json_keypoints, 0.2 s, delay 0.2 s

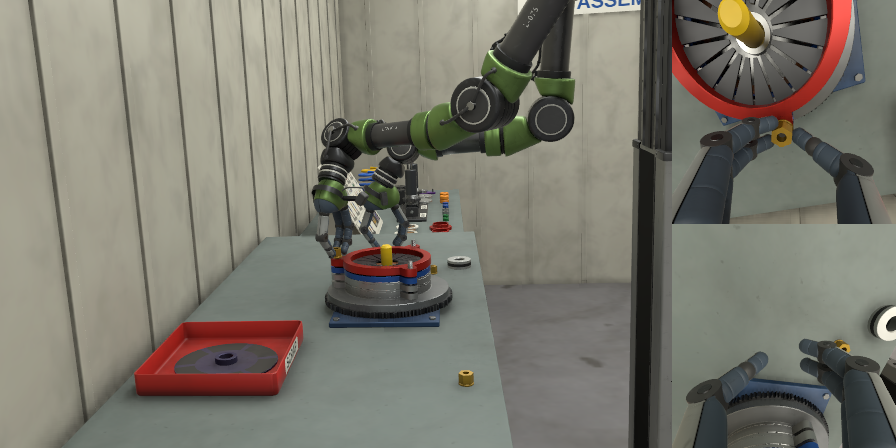R 487 -242 81, -8 -3 -100, -95 -29 8, 34, tips 0 -26 146, 12 25 146, -12 25 146. L 577 2 127, -2 -6 -100, 41 91 -7, 16, tips 0 17 144, 12 -15 146, -12 -17 146. Base. Camera 336 1608 519, 14 -97 -20, -99 -13 -6
{"right": {"points": [496.3, -238.3, 200.4, 512.5, -233.7, 78.6, 461.4, -249.4, 83.0], "thumb": [0.0, -26.2, 145.6], "index": [11.5, 24.6, 146.3], "middle": [-11.5, 24.6, 146.2]}, "left": {"points": [580.2, 9.0, 246.6, 584.6, 17.9, 125.7, 570.1, -14.5, 128.1], "thumb": [0.0, 16.7, 143.8], "index": [11.5, -14.9, 145.8], "middle": [-11.5, -17.0, 145.9]}, "base": [0.0, 0.0, 0.000]}

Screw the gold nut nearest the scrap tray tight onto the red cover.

{"right": {"points": [496.6, -238.2, 200.2, 512.8, -233.7, 78.4, 461.7, -249.4, 82.9], "thumb": [0.0, -25.9, 145.1], "index": [11.5, 24.2, 146.3], "middle": [-11.5, 24.4, 146.2]}, "left": {"points": [580.2, 9.0, 246.7, 588.3, 26.5, 125.2, 566.2, -22.9, 128.7], "thumb": [0.0, 25.1, 144.8], "index": [11.5, -27.2, 145.8], "middle": [-11.5, -25.1, 146.0]}, "base": [0.0, 0.1, 0.000]}
